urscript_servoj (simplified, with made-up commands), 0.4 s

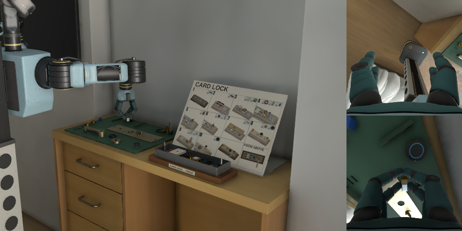R joints 89 38 -98 89 -91 78 -93, 525 -154 54, 4 5 -100, 81 -59 0, 0, tips 19 -9 129, 19 5 128, -19 14 131, -19 -12 131. L joints 127 86 -94 134 -64 111 -14, 299 302 256, 0 0 -100, 39 -92 0, 112, tips 19 66 131, 19 -66 131, -19 -66 131, -19 66 131. Torso joints 652. Base. Camera -998 -1408 613, 81 52 -27, 54 -84 0
right: servoj([1.5509, 0.6629, -1.7035, 1.5528, -1.5838, 1.3577, -1.6220])
right: rq_move(255)
right: set_thumb([0.019, -0.009, 0.129])
right: set_index([0.019, 0.005, 0.128])
right: set_middle([-0.019, 0.014, 0.131])
right: set_ring([-0.019, -0.012, 0.131])
left: servoj([2.2228, 1.5067, -1.6379, 2.3441, -1.1152, 1.9449, -0.2491])
left: rq_move(0)
left: set_thumb([0.019, 0.066, 0.131])
left: set_index([0.019, -0.066, 0.131])
left: set_middle([-0.019, -0.066, 0.131])
left: set_ring([-0.019, 0.066, 0.131])
set_torso([0.652])
set_base([0.000, 0.000, 0.0000])

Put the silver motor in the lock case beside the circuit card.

right: servoj([1.5595, 0.6892, -1.6982, 1.5769, -1.5775, 1.3643, -1.6124])
right: set_thumb([0.018, -0.008, 0.129])
right: set_index([0.019, 0.004, 0.127])
right: set_middle([-0.019, 0.005, 0.127])
right: set_ring([-0.019, -0.003, 0.127])
set_base([0.000, 0.000, 0.0001])
